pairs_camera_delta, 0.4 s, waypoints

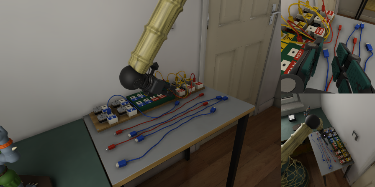R 123 -20 751, 67 15 73, 62 43 -66, 28. Base. Camera 1174, -11 -88 -46

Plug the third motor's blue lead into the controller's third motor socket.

position x=+37 y=+20 z=+39 rotation rx=+2.7 ry=-4.8 rz=-16.7 | base forward=+0 left=+0 turn_left=+0.0
